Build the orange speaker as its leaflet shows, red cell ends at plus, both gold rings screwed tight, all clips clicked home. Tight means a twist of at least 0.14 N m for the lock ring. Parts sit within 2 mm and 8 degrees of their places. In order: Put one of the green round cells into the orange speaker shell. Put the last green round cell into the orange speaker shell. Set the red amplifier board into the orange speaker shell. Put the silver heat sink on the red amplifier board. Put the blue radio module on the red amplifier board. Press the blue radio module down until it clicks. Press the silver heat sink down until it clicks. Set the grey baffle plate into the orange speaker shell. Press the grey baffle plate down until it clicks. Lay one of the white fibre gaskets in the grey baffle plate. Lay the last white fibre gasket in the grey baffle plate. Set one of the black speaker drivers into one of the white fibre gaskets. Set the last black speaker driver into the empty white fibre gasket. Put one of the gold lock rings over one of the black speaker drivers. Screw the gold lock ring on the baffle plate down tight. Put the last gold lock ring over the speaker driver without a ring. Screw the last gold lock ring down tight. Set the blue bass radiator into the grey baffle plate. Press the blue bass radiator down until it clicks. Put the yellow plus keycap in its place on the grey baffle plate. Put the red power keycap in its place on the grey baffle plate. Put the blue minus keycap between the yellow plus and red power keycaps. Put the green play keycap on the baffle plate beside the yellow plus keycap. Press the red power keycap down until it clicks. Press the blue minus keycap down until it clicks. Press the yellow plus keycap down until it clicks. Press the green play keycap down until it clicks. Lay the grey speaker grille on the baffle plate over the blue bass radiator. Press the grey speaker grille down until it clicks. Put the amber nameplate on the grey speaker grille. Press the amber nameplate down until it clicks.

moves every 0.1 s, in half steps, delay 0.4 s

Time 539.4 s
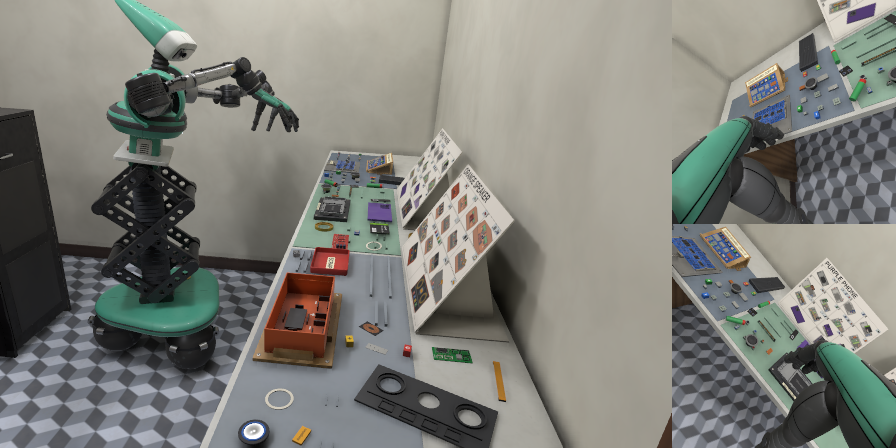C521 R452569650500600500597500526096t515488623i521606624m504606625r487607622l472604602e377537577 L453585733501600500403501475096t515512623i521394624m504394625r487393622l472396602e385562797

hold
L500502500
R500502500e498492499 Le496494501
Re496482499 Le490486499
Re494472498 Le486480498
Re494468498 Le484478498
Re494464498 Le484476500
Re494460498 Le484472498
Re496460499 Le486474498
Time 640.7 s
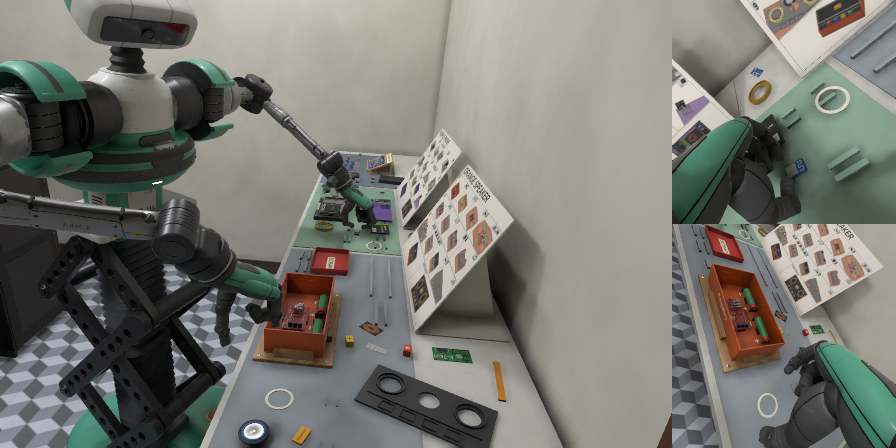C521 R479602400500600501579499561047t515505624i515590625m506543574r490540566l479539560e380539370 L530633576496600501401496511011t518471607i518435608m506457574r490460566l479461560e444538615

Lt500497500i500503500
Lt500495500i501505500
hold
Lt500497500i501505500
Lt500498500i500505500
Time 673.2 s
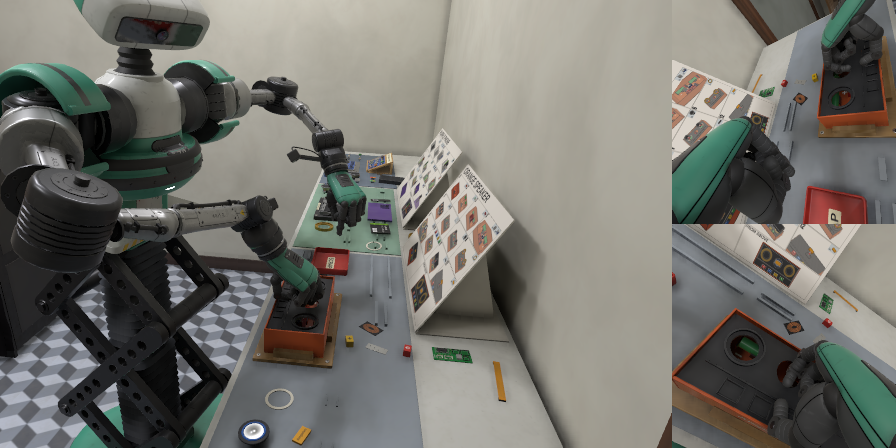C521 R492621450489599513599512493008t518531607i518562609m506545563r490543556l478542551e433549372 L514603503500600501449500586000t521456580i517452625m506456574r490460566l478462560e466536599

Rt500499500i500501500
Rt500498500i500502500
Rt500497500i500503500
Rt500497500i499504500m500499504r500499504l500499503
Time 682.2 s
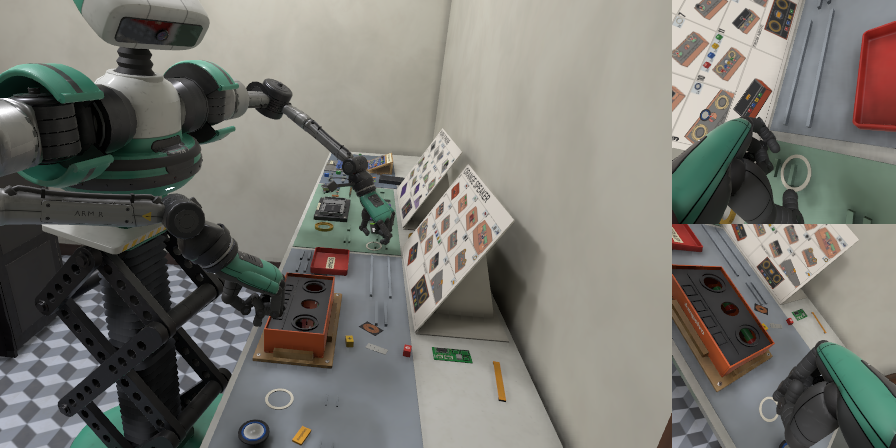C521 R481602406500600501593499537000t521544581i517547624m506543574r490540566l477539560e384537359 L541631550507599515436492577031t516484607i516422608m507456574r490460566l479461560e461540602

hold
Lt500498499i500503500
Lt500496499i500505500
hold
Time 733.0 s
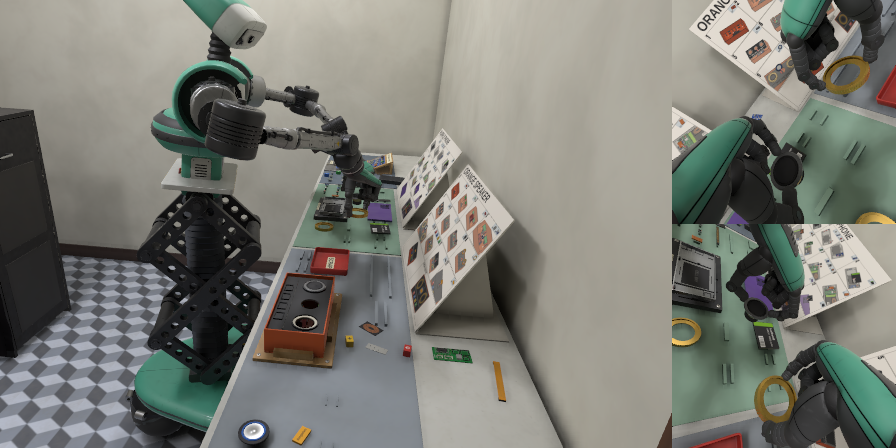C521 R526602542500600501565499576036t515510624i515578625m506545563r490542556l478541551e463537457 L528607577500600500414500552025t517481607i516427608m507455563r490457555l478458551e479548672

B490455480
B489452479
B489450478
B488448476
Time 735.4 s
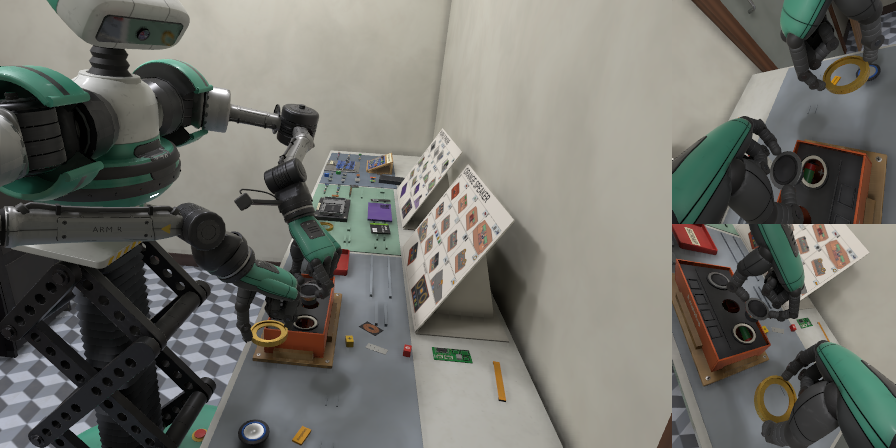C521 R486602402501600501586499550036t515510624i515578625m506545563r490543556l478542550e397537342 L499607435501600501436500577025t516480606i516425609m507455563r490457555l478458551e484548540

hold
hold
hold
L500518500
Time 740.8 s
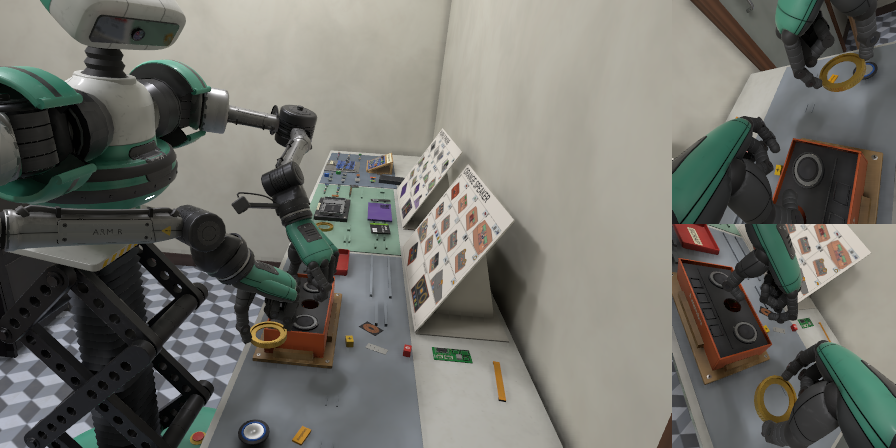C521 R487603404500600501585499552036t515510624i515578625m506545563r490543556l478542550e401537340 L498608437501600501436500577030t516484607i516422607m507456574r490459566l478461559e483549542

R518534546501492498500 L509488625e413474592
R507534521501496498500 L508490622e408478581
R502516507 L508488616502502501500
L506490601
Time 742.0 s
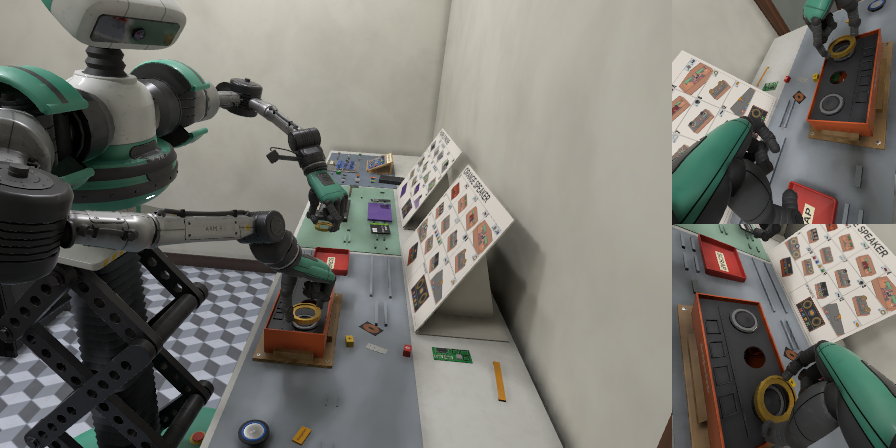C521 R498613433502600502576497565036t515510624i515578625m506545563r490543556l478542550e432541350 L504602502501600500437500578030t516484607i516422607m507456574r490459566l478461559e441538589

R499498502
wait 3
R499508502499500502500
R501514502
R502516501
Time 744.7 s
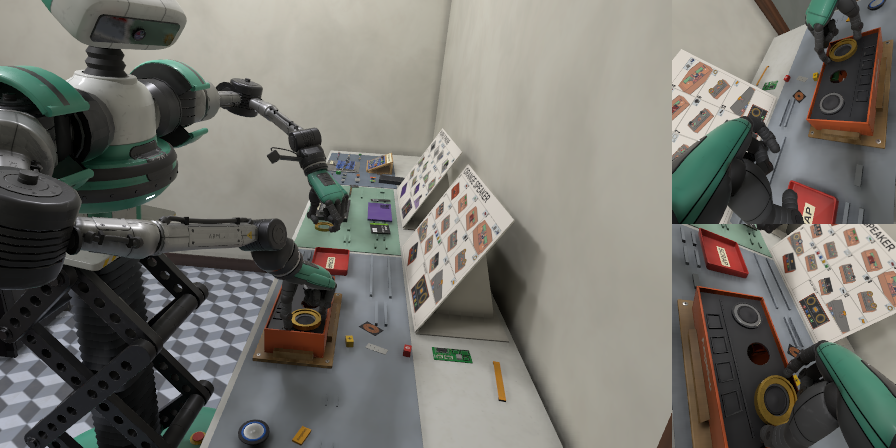C521 R499616433501600502576498565044t515506624i515585626m506543566r490542558l478541553e433542351 L504602502501600501437500578030t516484607i516422607m507456574r490459566l478461559e441538589

Rr500499503
R498496499r500499501l500500501
Rr500499501e502492501
hold
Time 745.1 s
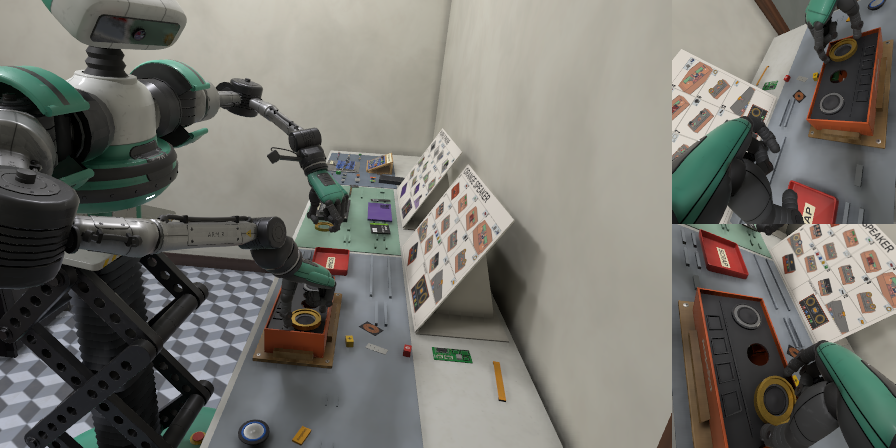C521 R498615433501600502576498565043t515507624i515586625m506544573r490541563l479539557e432542351 L504602502501600501437500578030t516484607i516422607m507456574r490459566l478461559e441538589

hold
hold
R500500500500472500500t500505500i500495500e507482504
R500500500500444500500t500510500i500490500
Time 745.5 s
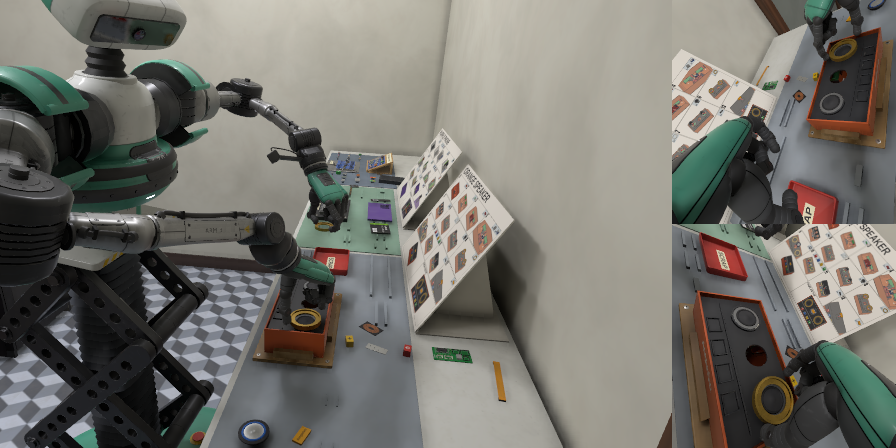C521 R498614433501600502576498565043t515507624i515586625m506544574r490540566l479539559e432541350 L504602502501600501437500578030t516484607i516422607m507456574r490459566l478461559e441538589

R502496499501432498500t500511500i500490500
R502498501501430498500t500511499i501489499m500500499r500501499l500501500e512530509
R502498501501428498500t500498500i500498500m500500501r500501500
R500500500502420501500t500501500i500499500m500500501
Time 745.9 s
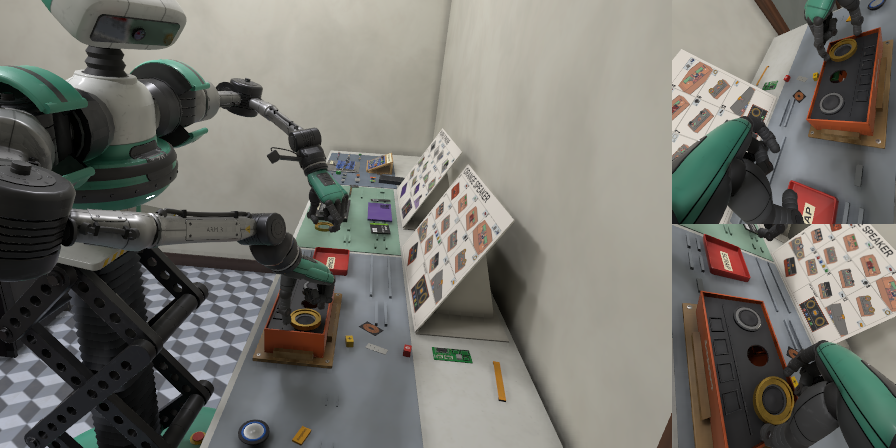C521 R498614433500600502571499570042t515508624i515585626m506544574r490540566l479539559e432539351 L504602502501600501437500578030t516484607i516422607m507456574r490459566l478461559e441538589

R500498500502412501500t501513498i501486497m500500499r500500499l501500499
R499500502500410500500t500501500i500501500m500500501r500499500l501500501
R499500502500414500500t500499500i500503500m500500501
R499508502500442500500m500500501r500500501l500500501
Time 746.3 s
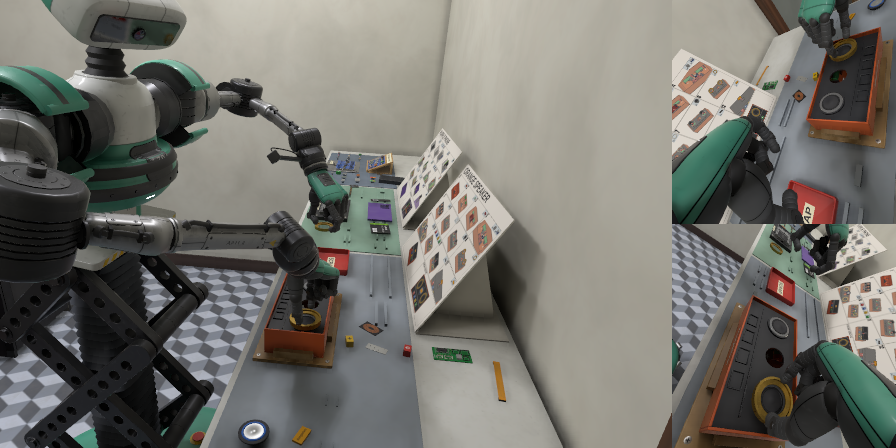C521 R498614433501600502529498596024t515519624i515573625m506544574r490540566l478539559e435542353 L504603502501600501437500578030t516484607i516422607m507456574r490459566l478461559e441538589

R500516500500480500500
R499516498498534499500
R497516495498580499500e450492449
R497516495500600500500t500499501e441482442
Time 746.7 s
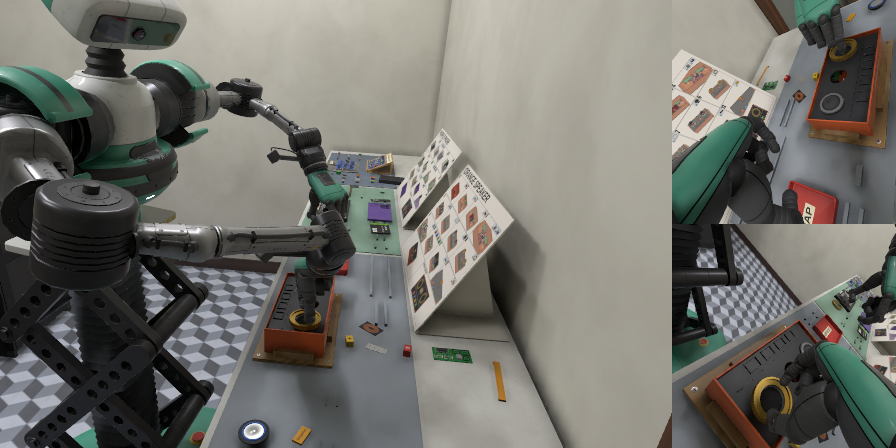C521 R498613433500600503467497594022t515521624i515572625m506543575r490540566l479539560e445548362 L504602502501600501437500578030t516484607i516422607m507456574r490459566l478461559e441538589

R497516495502602501500e447476452
R496514499504592501500t502497501e459476466
R494514500504580501500
R494512500504572501500t503498501i500500501
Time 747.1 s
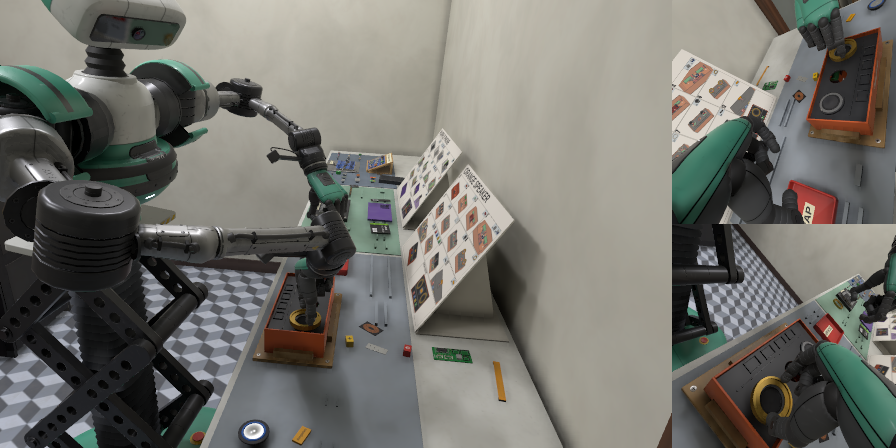C521 R499614434501600501483499599024t514520624i515575625m506544575r490540566l479539560e442548359 L504602502501600501437500578030t516484607i516422607m507456574r490459566l478461559e441538589

R494512500504572501500t504498501e480510488
R494512500502574501500i500501501
R494512500502576501500t505498501
R495512503502584501500
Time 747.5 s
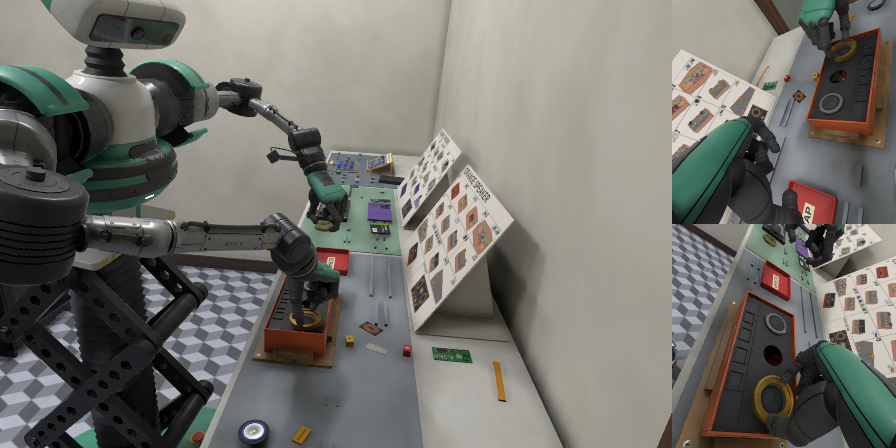C521 R499615433501600501546499589025t513519624i515574625m506544575r490540566l479539560e434542352 L504602502501600501437500578030t516484607i516422607m507456574r490459566l478461559e441538589

R497512503502598501500
R497512503502606499500t505497500i500501500e546544544
R497512503502608499500e558542559
R496512505500608500500e563544571
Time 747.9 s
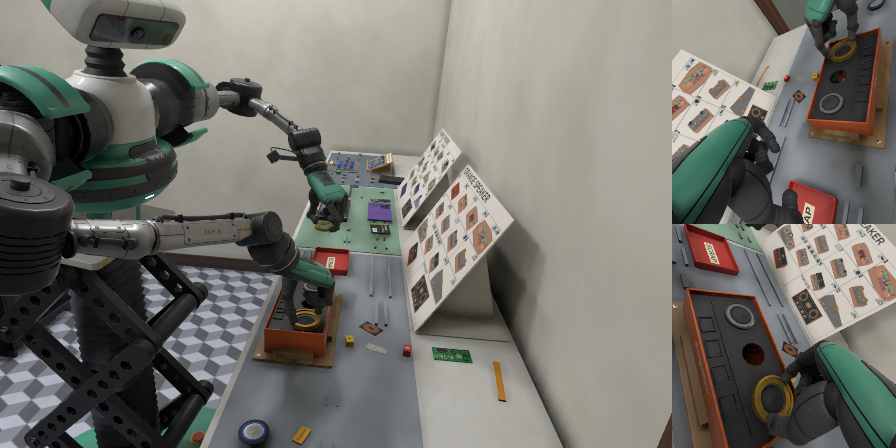C521 R498615433501600500584499554024t513520624i515575626m506543574r490540566l479539560e431545351 L504602502501600501437500578030t516484607i516422607m507456574r490459566l478461559e441538589

R498512506500610500500e560548583
R498510506500610500500e553548587
R498512506500608500500e553524585
R501512504500608500500t504498501i500502500e557488580
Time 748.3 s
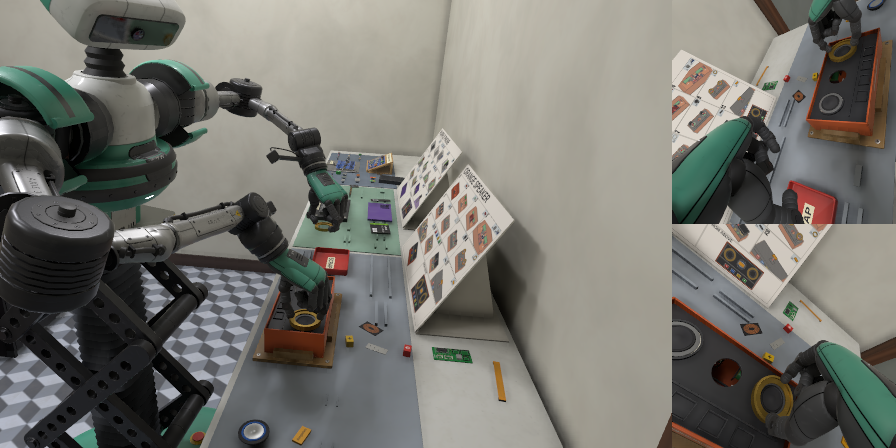C521 R498615432501600500600499494025t514519624i515574625m506543574r490540566l479539560e439553358 L504602502501600501437500578030t516484607i516422607m507456574r490459566l478461559e441538589

R501510504498606499500e557454574
R501504502498578499500e540450552
R502494501i501500501
R502492499501474498500t502495501e502468486
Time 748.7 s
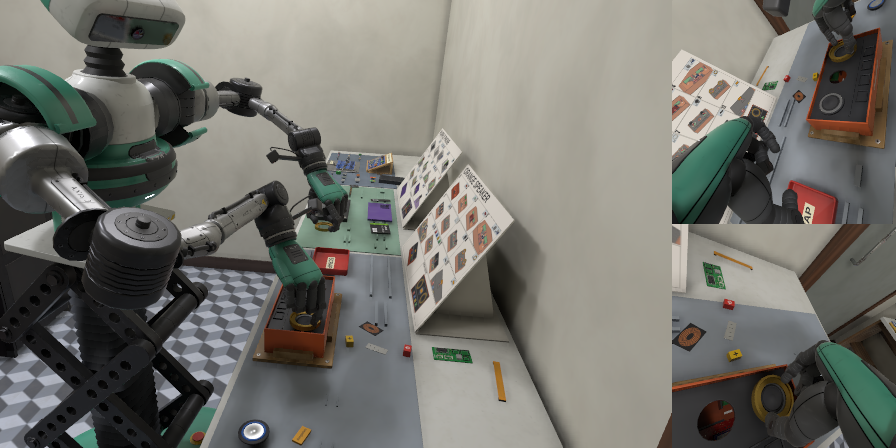C521 R498615433500600500559500419025t515519624i515575625m506543574r490540566l479539560e451560375 L504602502501600501437500578030t516484607i516422607m507456574r490459566l478461559e441538589

R501494498501418498500t500498500i500499500e489454456
R499498498501388498500t497501500
R498498499501380498500t497502499e459452421
R498500499500378500500
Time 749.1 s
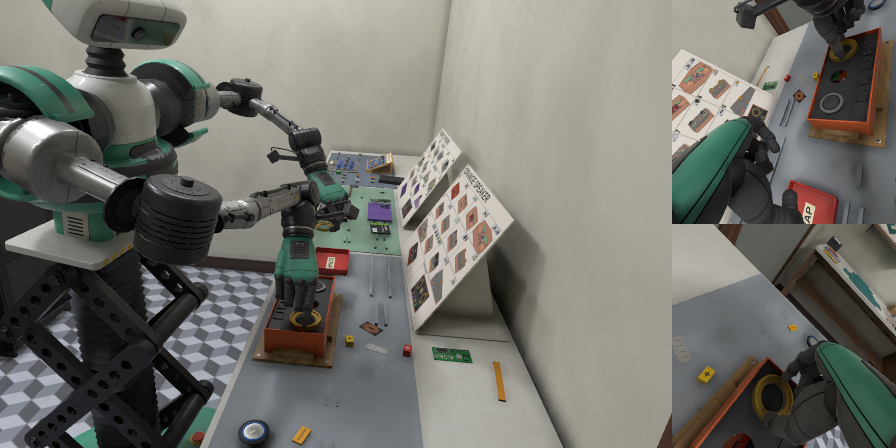C521 R498614433499600499509499400026t518519625i515576625m506543574r490540566l479539560e459552385 L504602502501600501437500578030t516484607i516422607m507456574r490459566l478461559e441538589

R500500500500376500500e435458412
R500500500502376501500
R498498499502378501500e426464428
R499498498502390499500
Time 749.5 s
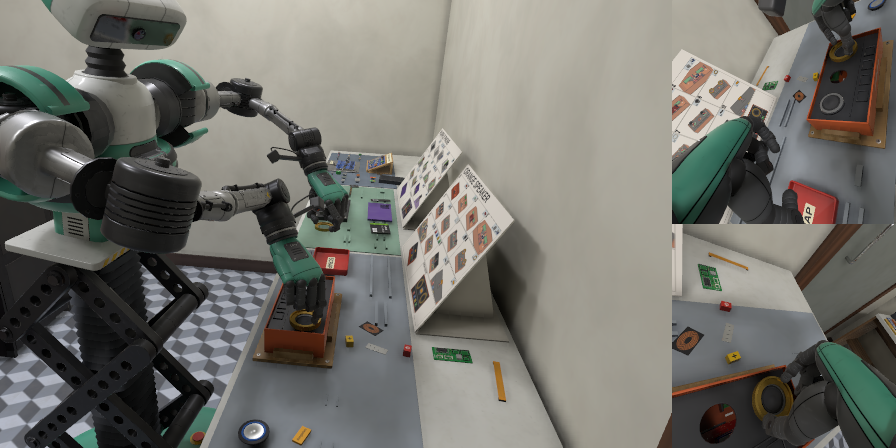C521 R498614433501600499571499430027t516518625i515575625m506543574r490540566l479539560e455543373 L504602502501600501437500578030t516484607i516422607m507456574r490459566l478461559e441538589

R500498500502404499500e467460476
R500500500502414501500
R502498501504430501500
R504496499504446499500i500499500 L500500500
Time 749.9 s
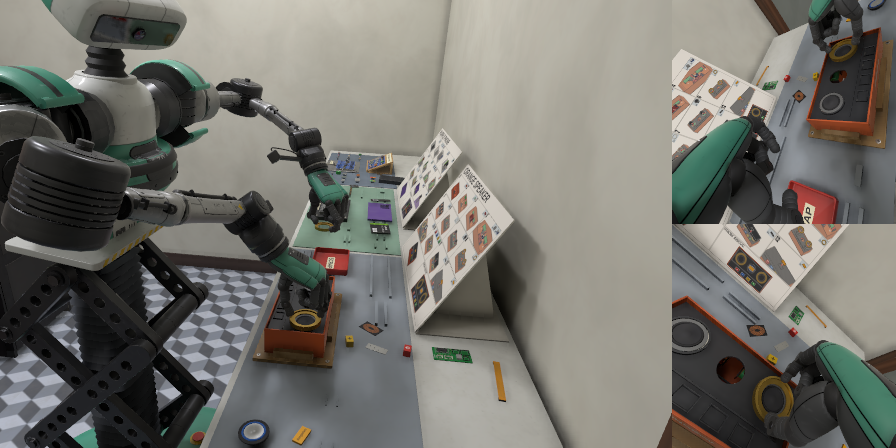C521 R498614433501600500600499501026t516518624i515575625m506543574r490540566l479539560e441535357 L504602502501600501437500578030t516484607i516422607m507456574r490459566l478461559e441538589

R504496499502456499500e511476513
R504498499501458498500e498522493
R500500500500456500500e492560483
R499502498500450500500e492574485
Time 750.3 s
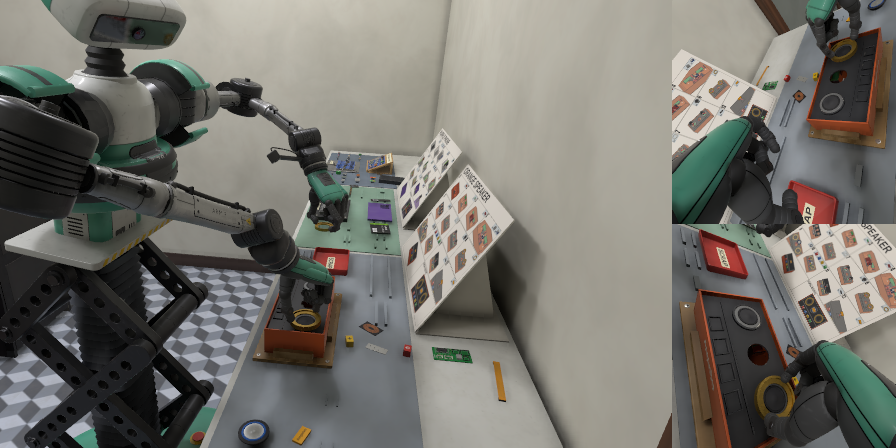C521 R497614433501600501573499568026t516518624i515575625m506543574r490540566l479539560e437525355 L504602502501600501437500578030t516484607i516422607m507456574r490459566l478461559e441538589

R501498498500432500500e497588495
R500500500500416500500
R498502499500402500500
R501498502501388498500
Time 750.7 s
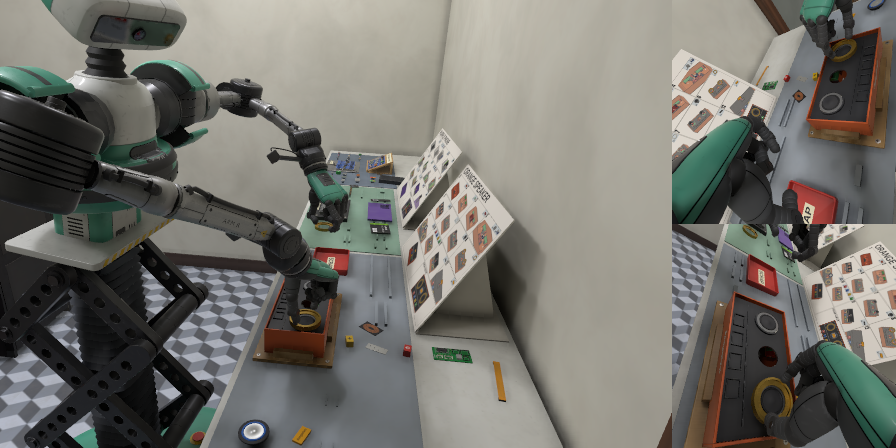C521 R498614433501600502549498587026t516519624i515575625m506543574r490540566l479539560e438528355 L504603502501600501437500578030t516484607i516422607m507456574r490459566l478461559e441538589

R501500502501378498500
R501500502500376500500e574510593
R500498500498376499500
R500498500498376499500e560484599
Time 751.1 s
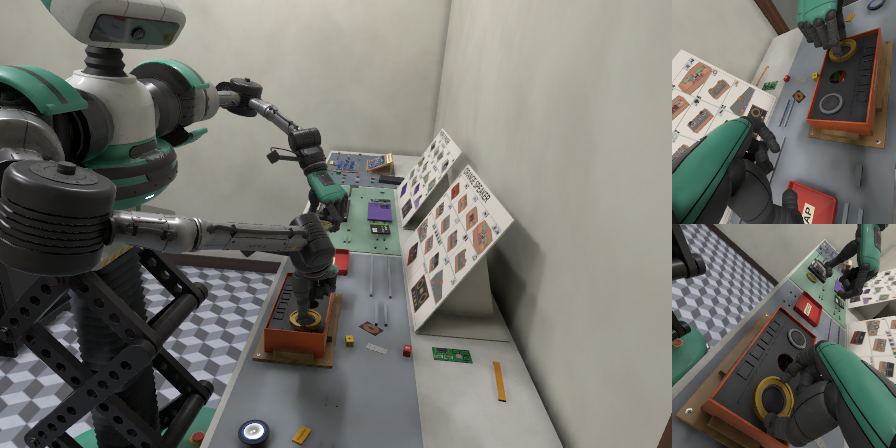C521 R498614433500600502494498600026t516519624i515575625m506543574r490540566l479539560e441542357 L504602501501600501437500578030t516484607i516422607m507456574r490459566l478461559e441538589

R502498501497378497500
R502498501497378497500e536478582
R502500499496402499500
R502498499496450499500
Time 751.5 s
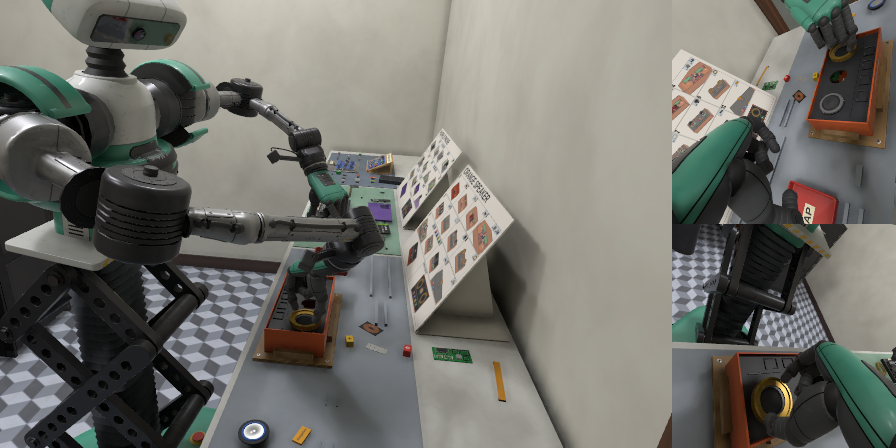C521 R498614433499600504419497559026t516519624i515575625m506543574r490540566l479539560e455546375 L504602502501600501437500578030t516484607i516422607m507456574r490459566l478461559e441538589

R501500496497486497500
hold
hold
R502508501
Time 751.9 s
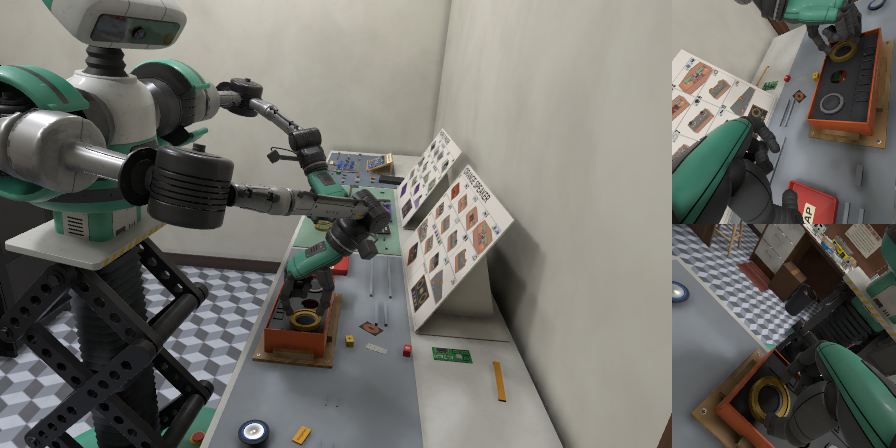C521 R498614434497600502402498481026t516519624i515575625m506543574r490540566l479539560e463543390 L504602502501600501437500578030t516484607i516422607m507456574r490459566l478461559e441538589

R499516502500506500500
R500514500500544500500
R501512498500586500500e484514458
R501512498499610502500t499500501e474512437
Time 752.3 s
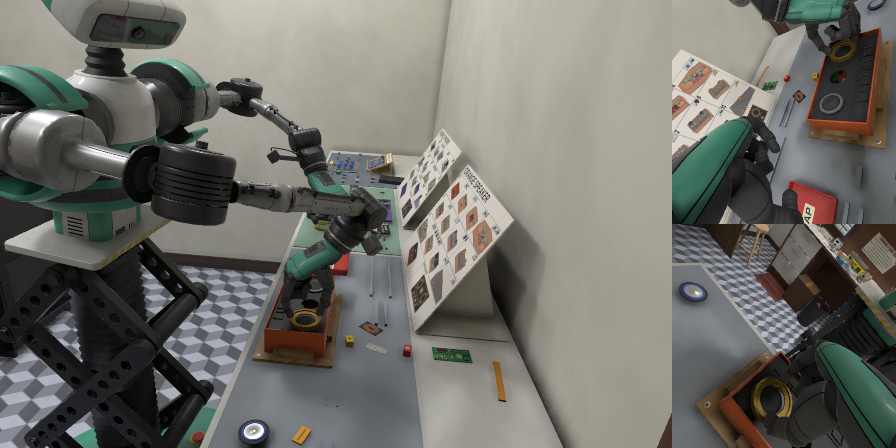C521 R498614433498600501403499475026t516519624i515575625m506543574r490540566l479539560e463542391 L504602501501600501437500578030t516484607i516422607m507456574r490459566l478461559e441538589

R501512498499614502500e463510422
R499512498502614501500e454508411
R499512498502614501500e442504408
R499512498501614502500i499500500e435500412
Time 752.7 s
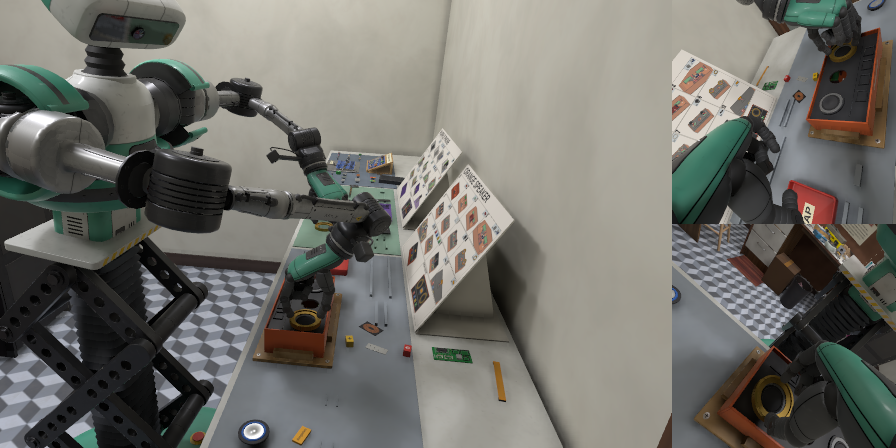C521 R498615434499600501400499504026t515518624i515575625m506543574r490540566l479539560e462544387 L504602502501600501437500578030t516484607i516422607m507456574r490459566l478461559e441538589

R499512498501614502500e431494419
R499512498502612501500e434488430
R499512498502608501500t502500500i500501500e439476442
R498510499502592501500e462460465
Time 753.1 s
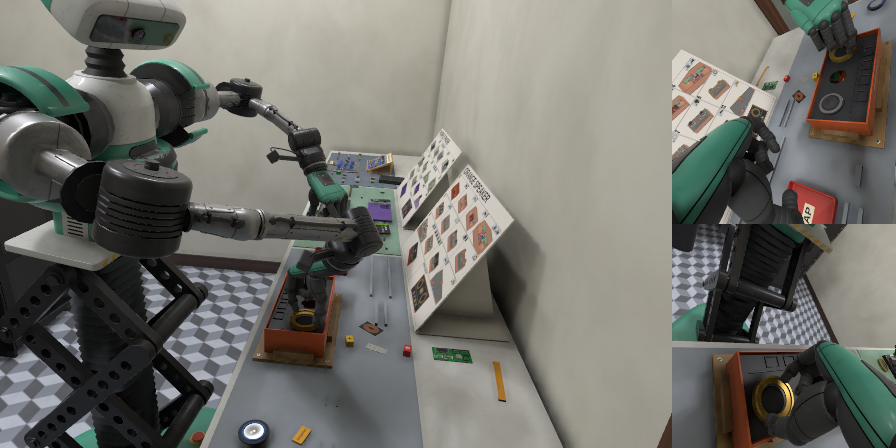C521 R498615433500600502434499576025t514519625i515574625m506543574r490540566l479539560e453544370 L504602502501600501437500578030t516484607i516422607m507456574r490459566l478461559e441538589

R498510499502572501500e480458482
R500510500502560501500e488460491
R498510499502558501500e493470496
R496512499502556501500e489496493
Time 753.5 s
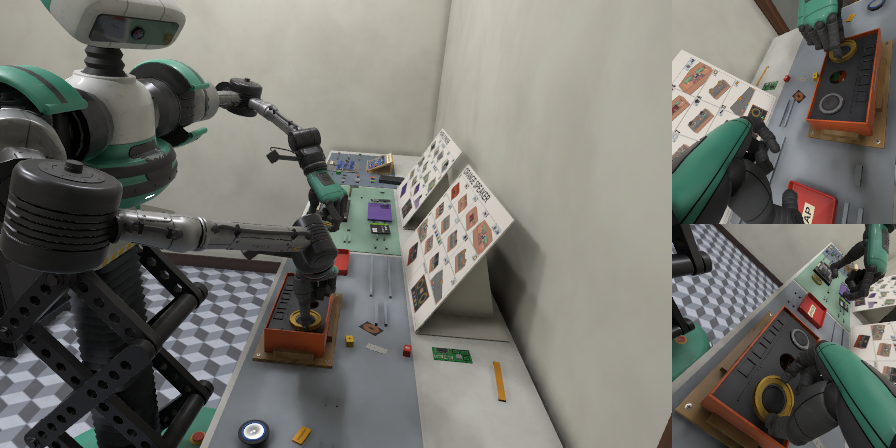C521 R498615433501600501508499600025t514519625i515575625m506543574r490540566l479539560e440540356 L504602502501600501437500578030t516484607i516422607m507456574r490459566l478461559e441538589

R496512501504556501500i500501501e483530487
R496510501502558501500e483544487
R498510499502562501500t503501501
R498512499502578501500
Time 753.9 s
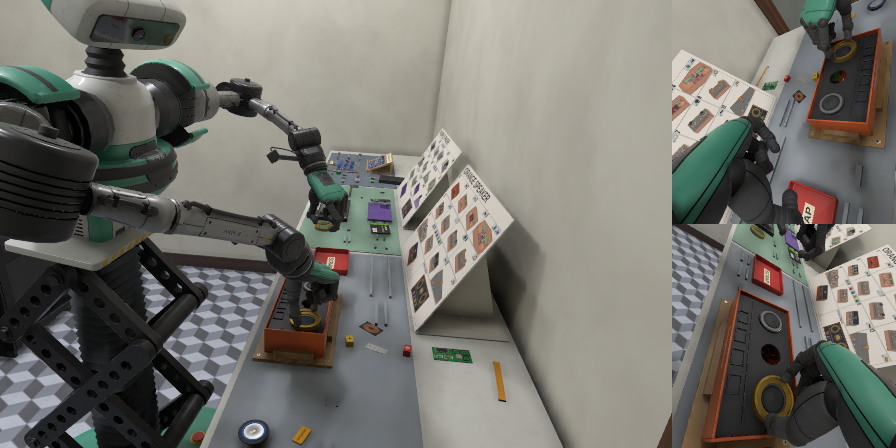C521 R498615433502600501553499585026t515519624i515575625m506543574r490540566l479539560e437532353 L504602502501600501437500578030t516484607i516422607m507456574r490459566l478461559e441538589

R498510499500594500500t504500500e522546518
R499510502500606500500e544542537
R501510502500612500500t503499500e561542556
R499510502500614500500e567542572
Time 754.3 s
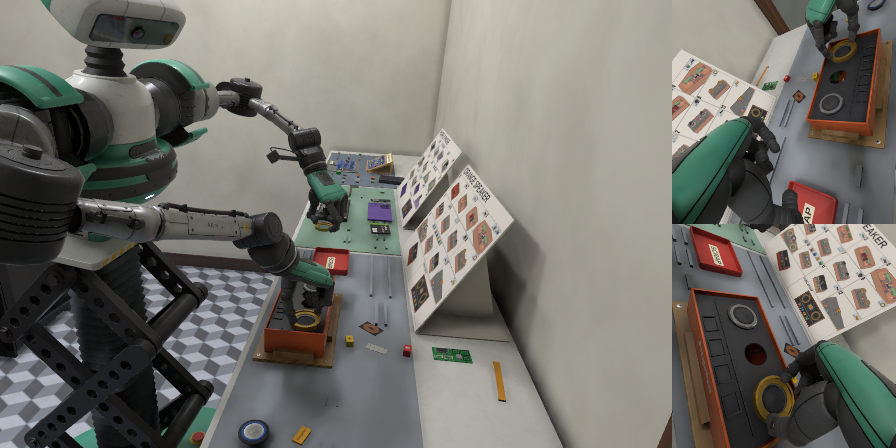C521 R498615433501600501582498557025t513519624i515575626m506543574r490540566l479539560e434538351 L504602501501600501437500578030t516484607i516422607m507456574r490459566l478461559e441538589

R499510502500614500500e565546582
R499510502500614500500i499501500e557548586
R499510502499614502500e553532587
R499510502499614502500e553498587
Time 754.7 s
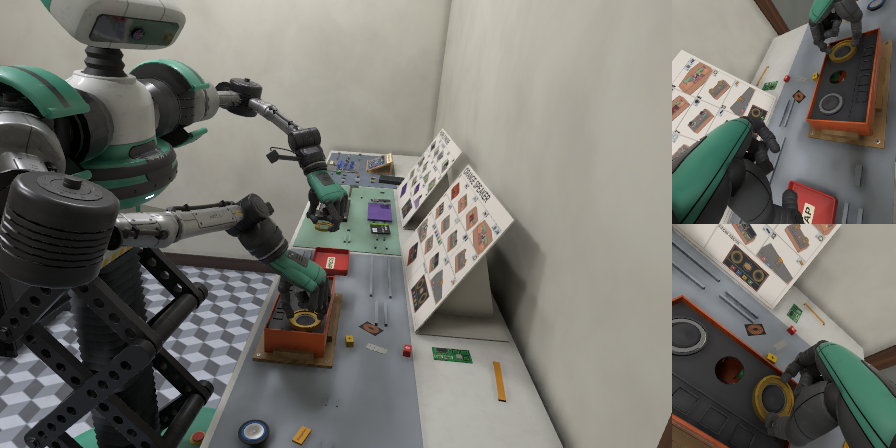C521 R498615433501600501599499488025t515519624i515575626m506543574r490540566l479539560e441546358 L504602502501600501437500578030t516484607i516422607m507456574r490459566l478461559e441538589

R499508502498610501500t503500501e545486579
R499500502498576501500i501500500e526492551
R500492500
R501490498500470500500t502498500i501499499
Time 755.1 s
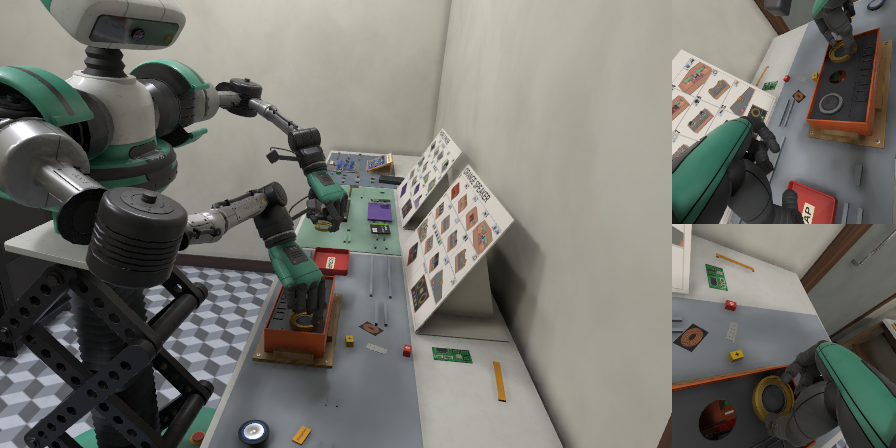C521 R498615433501600500559500419025t515519624i514575626m506543574r490540566l479539560e453554374 L504602502501600501437500578030t516484607i516422607m507456574r490459566l478461559e441538589

R499494498500414500500t499499500e486458453
R498498499501384498500t498500499
R498498499501378498500e459450421
R498500499500378500500i500500501
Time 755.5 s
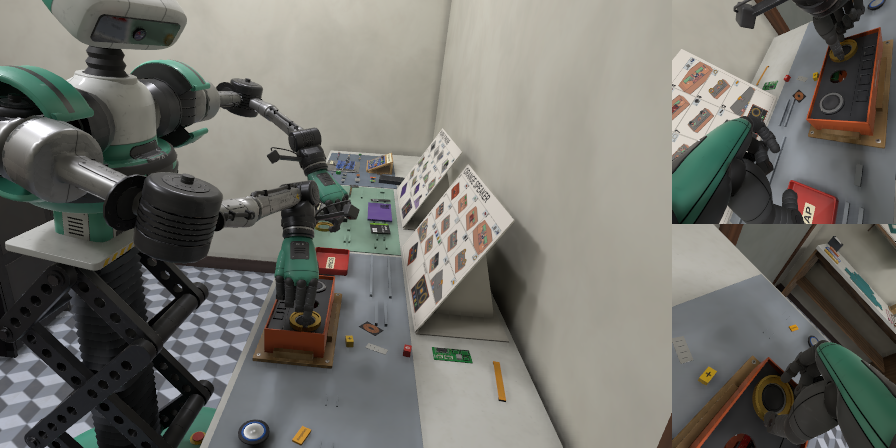C521 R498615433500600499510499401025t516520625i515576626m506543574r490540566l479539560e459551385 L504602502501600501437500578030t516484607i516422607m507456574r490459566l478461559e441538589

R500500500500378500500t499500500e434458414
R500498500500378500500
R498498499502378501500e428464431
R499500498502390499500
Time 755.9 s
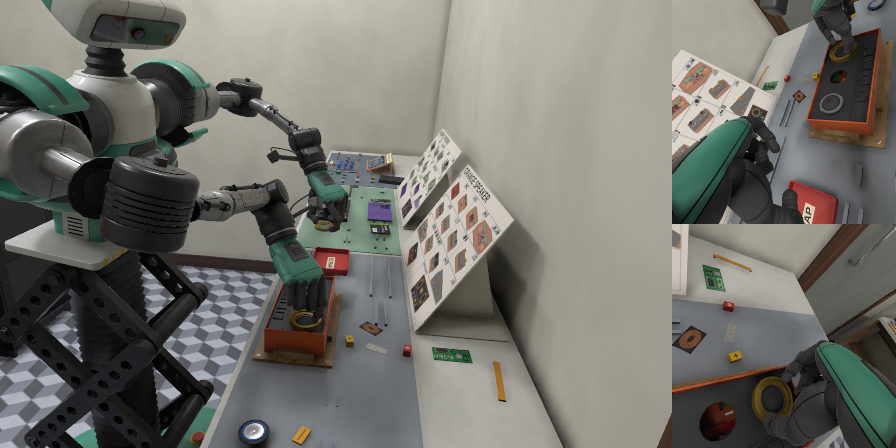C521 R498614433501600500566499425025t516519625i515575625m506543574r490540566l479539560e454542372 L504602502501600501437500578030t516484607i516422607m507456574r490459566l478461559e441538589

R501498498502406499500e466460474
R502498501502418501500
R504496501504432501500
R504496499502446501500
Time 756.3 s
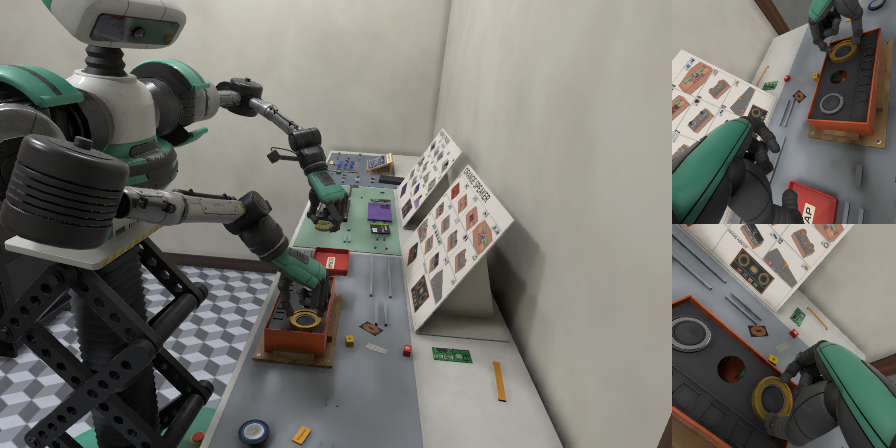C521 R498614433501600499599499514025t515519624i515575626m506543574r490540566l479539560e441535356 L504602502501600501437500578030t516484607i516422607m507456574r490459566l478461559e441538589

R505498497501456498500e509484511
R504500499501458498500e496532491
R500500500502456501500
R498500499500450500500e492572485
